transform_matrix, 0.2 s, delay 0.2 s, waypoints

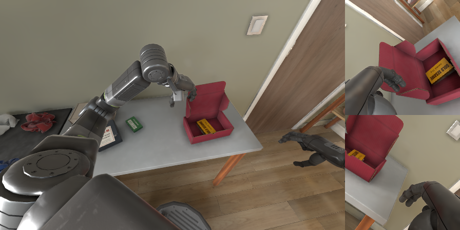R 502 -216 918, 16 28 -95, 67 67 31, 70, tips 15 4 124, 24 89 126, 6 89 125, -10 41 67, -21 39 59. L 432 220 1035, 12 19 -97, -86 51 -1, 70, tips 15 -4 125, 24 -89 126, 6 -89 126, -10 -40 66, -22 -39 59. Base. Head 31 45. Camera 83 41 1378, 57 37 -74, 52 -85 -2
right matrix: -0.723 0.672 0.161 0.502 0.687 0.672 0.277 -0.216 0.078 0.311 -0.947 0.918; gripper: 0.070; thumb: 0.015 0.004 0.124; index: 0.024 0.089 0.126; middle: 0.006 0.089 0.125; ring: -0.010 0.041 0.067; little: -0.021 0.039 0.059
left matrix: -0.493 -0.862 0.119 0.432 -0.841 0.507 0.192 0.220 -0.226 -0.005 -0.974 1.035; gripper: 0.070; thumb: 0.015 -0.004 0.125; index: 0.024 -0.089 0.126; middle: 0.006 -0.089 0.126; ring: -0.010 -0.040 0.066; little: -0.022 -0.039 0.059
base: 0.000 0.000 0.000
head: 0.547 0.790

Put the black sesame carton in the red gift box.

right matrix: -0.720 0.671 0.177 0.501 0.691 0.667 0.279 -0.216 0.069 0.323 -0.944 0.918; gripper: 0.071; middle: 0.006 0.090 0.125; ring: -0.010 0.041 0.066
left matrix: -0.480 -0.871 0.108 0.379 -0.850 0.492 0.190 0.342 -0.218 -0.001 -0.976 1.029; index: 0.024 -0.090 0.126; ring: -0.010 -0.040 0.065; little: -0.022 -0.039 0.058
head: 0.530 0.786
